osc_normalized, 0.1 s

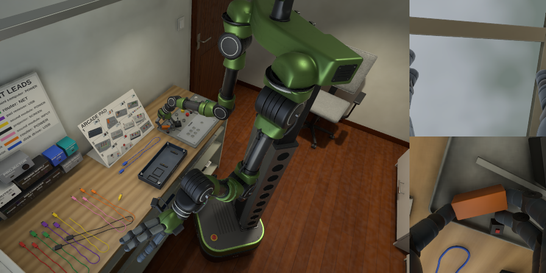R 390 -470 27, 0 -1 -100, -97 25 0, 45, tips 0 -31 144, 12 36 147, -12 26 145. L 565 487 505, 87 48 -13, -11 -6 -99, 126, tips 0 75 145, 12 -74 147, -12 -74 147. Base. Camera 484 739 1184, -21 -66 -72, -97 24 7

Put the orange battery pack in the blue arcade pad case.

[0.004, 0.010, 0.063, 0.000, 0.001, 0.014, 0.55, 0.000, 0.000, 0.000, 0.000, -0.006, 0.000, 0.000, 0.000, 0.000, 0.000, 0.000, 0.000, 0.000, 0.000, 0.000, -1.00, 0.000, 0.000, 0.000, 0.000, 0.000, 0.000, 0.000, 0.000, 0.000, 0.000, 0.000, 0.000]
